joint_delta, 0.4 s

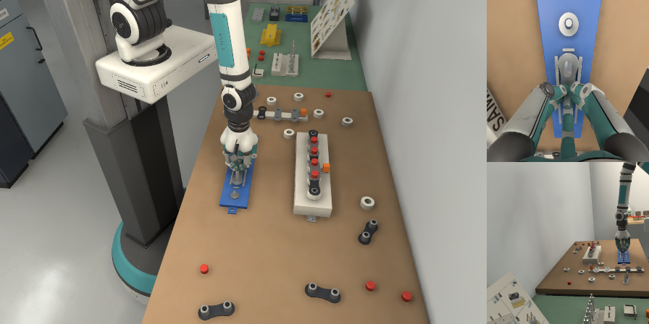R joints 3 33 137 0 9 -154, 391 -18 889, 0 0 -100, -87 49 0, 4, tips 0 -9 146, 9 -3 146, 6 8 146, -6 9 147, -10 -3 147. Torso joints 793. Base. Camera 805 -648 1620, -39 61 -69, 85 53 0

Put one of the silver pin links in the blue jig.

R499512496498492500496t499512493i484505489m488488490r510481487l519509487 B500500500
